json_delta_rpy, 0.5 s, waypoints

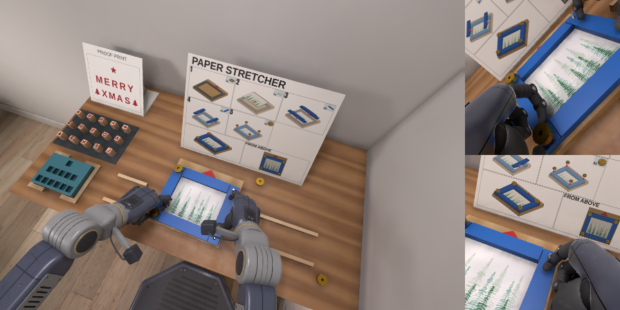R 407 -59 847, 1 43 -90, 100 -3 -1, 46, tips 17 5 124, 15 89 124, 6 43 74, -10 40 66, -22 39 59. L 338 129 833, 0 0 -100, -97 25 0, 12, tips 8 -28 106, 27 -66 108, 7 -45 70, -10 -41 62, -22 -40 56. Base. Camera 261 -104 1470, 45 12 -88, 33 -94 4

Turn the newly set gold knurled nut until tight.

{"right": {"position": {"x": -3.6, "y": -0.1, "z": -8.6}, "rotation": {"roll": -0.4, "pitch": 0.7, "yaw": 0.2}, "grip": 0.53, "thumb": {"thumb_x": -4.0, "thumb_y": -4.0, "thumb_z": -1.0}, "index": {"index_x": -0.8, "index_y": 0.7, "index_z": 0.1}, "middle": {"middle_x": 0.0, "middle_y": 0.0, "middle_z": 0.1}, "ring": {"ring_x": 0.0, "ring_y": 0.0, "ring_z": 0.1}, "little": {"little_x": 0.0, "little_y": -0.2, "little_z": 0.4}}, "left": {"position": {"x": 0.2, "y": -0.4, "z": -0.1}, "grip": 0.00, "thumb": {"thumb_x": 11.2, "thumb_y": -6.1, "thumb_z": -1.9}, "index": {"index_x": -8.4, "index_y": 7.5, "index_z": -2.1}, "middle": {"middle_x": 0.0, "middle_y": 0.0, "middle_z": -0.8}, "ring": {"ring_x": -0.1, "ring_y": 0.0, "ring_z": 0.1}, "little": {"little_x": 0.8, "little_y": -0.1, "little_z": -0.7}}}
